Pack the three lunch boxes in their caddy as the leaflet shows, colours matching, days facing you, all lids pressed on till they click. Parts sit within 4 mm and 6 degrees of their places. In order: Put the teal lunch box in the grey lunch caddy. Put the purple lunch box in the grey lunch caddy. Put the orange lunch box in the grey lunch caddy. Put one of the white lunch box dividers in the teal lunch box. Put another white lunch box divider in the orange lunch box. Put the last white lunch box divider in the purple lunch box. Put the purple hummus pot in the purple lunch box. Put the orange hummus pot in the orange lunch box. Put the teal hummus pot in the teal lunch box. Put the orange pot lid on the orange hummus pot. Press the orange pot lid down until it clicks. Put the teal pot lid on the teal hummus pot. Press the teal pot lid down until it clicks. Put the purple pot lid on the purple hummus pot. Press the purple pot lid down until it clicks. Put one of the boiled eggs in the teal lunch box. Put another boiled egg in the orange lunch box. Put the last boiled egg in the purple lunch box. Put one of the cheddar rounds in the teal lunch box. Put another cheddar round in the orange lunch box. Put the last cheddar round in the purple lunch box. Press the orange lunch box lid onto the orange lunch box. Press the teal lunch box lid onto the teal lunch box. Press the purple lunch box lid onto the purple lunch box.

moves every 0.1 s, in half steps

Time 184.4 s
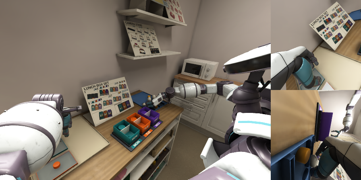C524 R535647500422549538456501410032t521522653i522594655m509554593e693586484 L417618374500600500542500409043t522474653i534410655m509410654e469555245

R500514500
hold
hold
Rt500503500i500498500
Rt500506500i500495500
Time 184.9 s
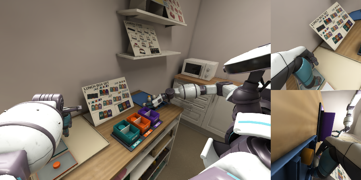C524 R535649500422549538456501410030t521523653i522593655m509554593e692587484 L417617374500600500542500409043t522474653i534410655m509410654e469555245

Rt500509500i501492500
Rt500510500i501490500
Rt501500500i500499500
Rt500502499i500497499m500500499
Rt501506498i501493498m500499496
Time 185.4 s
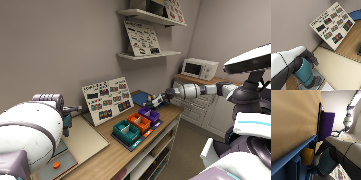C524 R535649500422549538456501410021t521529653i522587655m509554592e692587484 L417617374500600500542500409043t522474653i534410655m509410654e469555245

Rt501507499
Rt501508499i501493499m500500496
R500500500m500500496
Rm500500496
Rm500500496
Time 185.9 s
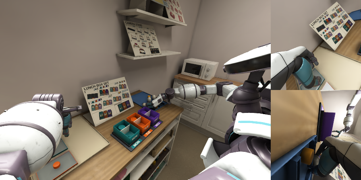C524 R535649500422549538456501410020t521530653i523586655m509554585e692587484 L417617374500600500542500409043t522474653i534410655m509410654e469555245

hold
R500496500m500500496
R500478500
R500458500498502498500
R498458504493506493500i501492499m500501498
